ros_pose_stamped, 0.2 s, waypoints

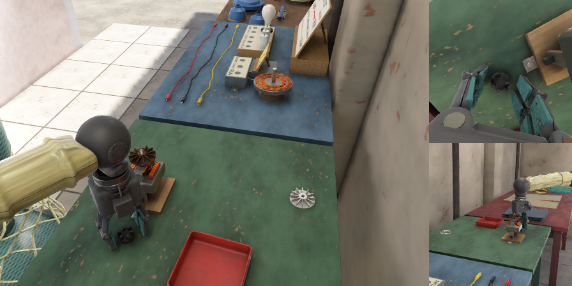R 704 -82 810, -1 0 -100, 61 79 -1, 56. Camera 1027 -427 1389, -27 73 -63, 94 35 0
pose: {position: {x: 0.7037, y: -0.0825, z: 0.8102}, orientation: {x: -0.321, y: -0.947, z: 0.003, w: 0.002}}
gripper: {position: 0.0559}

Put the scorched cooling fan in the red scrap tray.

pose: {position: {x: 0.7028, y: -0.0800, z: 0.8440}, orientation: {x: -0.358, y: -0.934, z: -0.012, w: -0.009}}
